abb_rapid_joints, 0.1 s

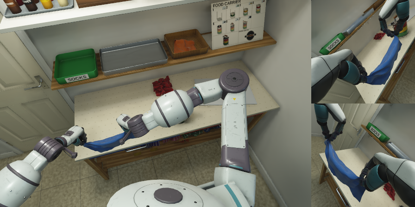R joints 120 30 -108 129 51 -68 86, 557 73 1113, 8 -1 -100, 91 42 7, 0, tips 23 51 151, 30 70 154, 6 71 154. L joints 90 85 -77 131 69 -52 26, 556 324 1113, 8 1 -100, -90 43 -7, 0, tips 21 -49 155, 30 -66 156, 5 -62 155. Torso joints 531. Base. Camera 49 21 2036, 56 -14 -81, -27 -96 -2
T_ROB_R: MoveAbsJ [120.2,29.8,-107.6,128.6,51.3,-67.9,85.5], vmax, fine, tool0;
T_ROB_R: g_MoveTo 0.0;
T_ROB_R: Set_thumb [22.8,51.4,151.2];
T_ROB_R: Set_index [29.7,70.2,153.8];
T_ROB_R: Set_middle [5.6,71.2,153.6];
T_ROB_L: MoveAbsJ [89.9,85.1,-76.7,131.3,68.6,-52.2,26.5], vmax, fine, tool0;
T_ROB_L: g_MoveTo 0.0;
T_ROB_L: Set_thumb [21.0,-49.1,154.6];
T_ROB_L: Set_index [29.9,-65.7,155.6];
T_ROB_L: Set_middle [5.5,-61.8,155.0];
Set_torso [530.8];
Set_base [0.0,0.0,0.0];

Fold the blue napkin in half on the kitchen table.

T_ROB_R: MoveAbsJ [120.2,29.6,-107.5,128.6,51.3,-68.0,85.6], vmax, fine, tool0;
T_ROB_R: Set_thumb [24.7,70.4,143.1];
T_ROB_R: Set_index [29.1,55.9,148.2];
T_ROB_R: Set_middle [6.1,64.6,150.6];
T_ROB_L: MoveAbsJ [89.9,85.3,-76.7,131.2,68.7,-52.0,26.3], vmax, fine, tool0;
T_ROB_L: Set_thumb [24.4,-81.1,142.0];
T_ROB_L: Set_index [28.8,-45.5,146.6];
T_ROB_L: Set_middle [6.6,-52.4,150.2];
Set_base [0.1,-0.5,0.0];
